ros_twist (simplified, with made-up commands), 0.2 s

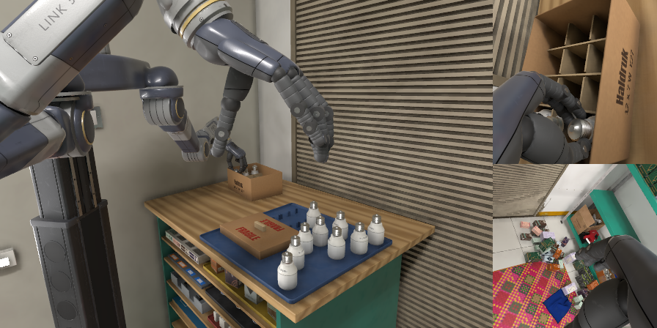R 482 -343 435, 0 0 -100, 100 0 0, 96, tips 15 -12 123, 21 106 124, 4 106 125, -13 107 122, -28 104 102. L 154 747 93, -9 15 -98, -98 14 11, 21, tips 14 -28 124, 24 -64 126, 6 -65 125, -10 -43 56, -22 -42 51. Base. Camera 539 -701 510, -22 94 -25, 98 21 -4

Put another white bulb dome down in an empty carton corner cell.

right_twist: {linear: {x: 0.000, y: 0.000, z: 0.000}, angular: {x: 0.00, y: 0.00, z: 0.00}}
right_gripper: {position: 0.096}
right_thumb: {thumb_x: 0.000, thumb_y: 0.000, thumb_z: 0.000}
right_index: {index_x: 0.000, index_y: 0.000, index_z: 0.000}
right_middle: {middle_x: 0.000, middle_y: 0.000, middle_z: 0.000}
right_ring: {ring_x: 0.000, ring_y: 0.000, ring_z: 0.000}
right_little: {little_x: 0.000, little_y: 0.000, little_z: 0.000}
left_twist: {linear: {x: 0.005, y: 0.003, z: 0.001}, angular: {x: 0.00, y: 0.00, z: 0.00}}
left_gripper: {position: 0.025}
left_thumb: {thumb_x: -0.001, thumb_y: 0.014, thumb_z: 0.001}
left_index: {index_x: 0.001, index_y: -0.015, index_z: 0.000}
left_middle: {middle_x: 0.000, middle_y: -0.015, middle_z: 0.000}
left_ring: {ring_x: 0.000, ring_y: 0.000, ring_z: 0.000}
left_little: {little_x: 0.000, little_y: 0.000, little_z: 0.000}
cmd_vel: {linear: {x: 0.000, y: 0.000}, angular: {z: 0.00}}
